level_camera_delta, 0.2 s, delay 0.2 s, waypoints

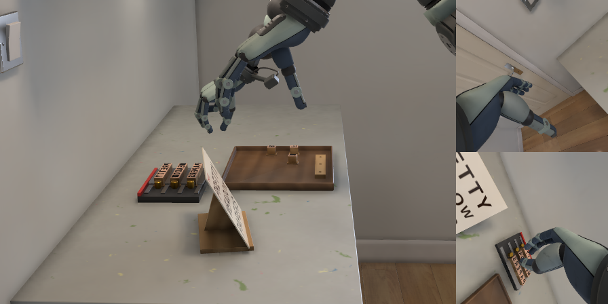R -38 381 1528, -7 98 19, -98 -3 -17, 16, tips 12 25 104, 20 53 105, 5 54 105, -8 34 55. L 36 211 957, 0 100 0, 100 0 9, 81, tips 13 10 103, 18 -89 104, 3 -89 105, -11 -90 102. Base. Camera 540, -1 28 96, 100 4 0

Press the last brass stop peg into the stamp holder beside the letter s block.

R502498499500500499501t500500500i500500500m500500500r500500500 L499500500 B500500500
